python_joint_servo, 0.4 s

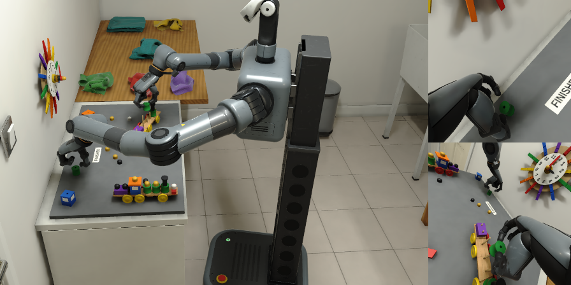R joints 24 59 -27 129 58 -70 16, 519 -151 124, 0 0 -100, 76 65 0, 11, tips 17 27 107, 26 65 109, 6 45 64, -14 42 56. L joints 63 56 -65 73 -118 51 -143, 693 203 53, 0 0 -100, -100 0 0, 25, tips 17 -18 108, 26 -74 109, 6 -44 75, -13 -40 67. Torso joints 612. Base. Camera 28 1480 1073, 10 -83 -55, -99 -14 3
right.servo_j([0.420, 1.031, -0.471, 2.253, 1.007, -1.222, 0.283])
right.gripper.move(0.011)
right.move_thumb(0.017, 0.027, 0.107)
right.move_index(0.026, 0.065, 0.109)
right.move_middle(0.006, 0.045, 0.064)
right.move_ring(-0.014, 0.042, 0.056)
left.servo_j([1.096, 0.984, -1.129, 1.281, -2.067, 0.892, -2.493])
left.gripper.move(0.025)
left.move_thumb(0.017, -0.018, 0.108)
left.move_index(0.026, -0.074, 0.109)
left.move_middle(0.006, -0.044, 0.075)
left.move_ring(-0.013, -0.040, 0.067)
torso.move(0.612)
base.move(0.000, 0.000, 0.000)

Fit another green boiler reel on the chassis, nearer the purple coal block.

right.servo_j([0.380, 1.030, -0.487, 2.234, 0.978, -1.181, 0.257])
right.gripper.move(0.000)
right.move_thumb(0.018, 0.033, 0.105)
right.move_index(0.025, 0.055, 0.105)
right.move_ring(-0.013, 0.042, 0.056)
left.servo_j([1.096, 0.984, -1.129, 1.282, -2.068, 0.892, -2.492])
left.move_thumb(0.017, -0.017, 0.108)
